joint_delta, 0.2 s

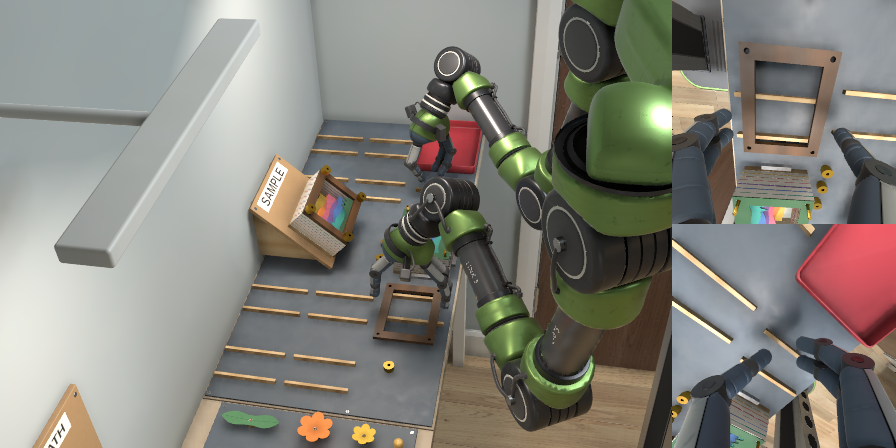R joints 51 9 105 44 -113 101, 399 -501 52, 0 0 -100, -69 -73 0, 26, tips 0 -22 145, 12 21 146, -12 21 146. L joints -58 8 106 -33 -90 -129, 377 -134 47, 0 0 -100, 100 2 0, 112, tips 0 65 146, 12 -64 147, -12 -64 147. Torso joints 593. Base. Camera 158 946 1128, 24 -74 -63, -97 -24 -8

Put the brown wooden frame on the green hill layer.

R500500500500500500501t500499500i500500500m500500500 L500490480498523518499t500499500i500500500m500500500 B500500500
